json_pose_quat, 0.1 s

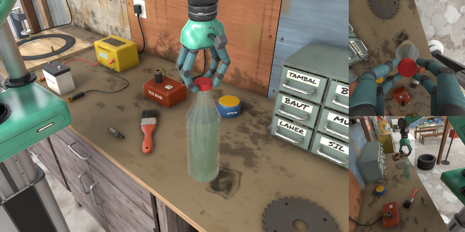R 441 392 308, 0 1 -100, -41 -91 -1, 36, tips 19 -24 147, 18 28 146, -18 21 146, -18 -20 147. Camera 817 -86 643, -58 57 -58, 73 68 -6
{"arm": {"position": [0.441, 0.392, 0.308], "rotation": [0.003, -0.978, 0.210, 0.000], "gripper": 0.036, "thumb": [0.019, -0.024, 0.147], "index": [0.018, 0.028, 0.146], "middle": [-0.018, 0.021, 0.146], "ring": [-0.018, -0.020, 0.147]}}

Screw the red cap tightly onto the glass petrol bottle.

{"arm": {"position": [0.441, 0.391, 0.308], "thumb": [0.019, -0.024, 0.146], "middle": [-0.018, 0.017, 0.146], "ring": [-0.018, -0.015, 0.147]}}
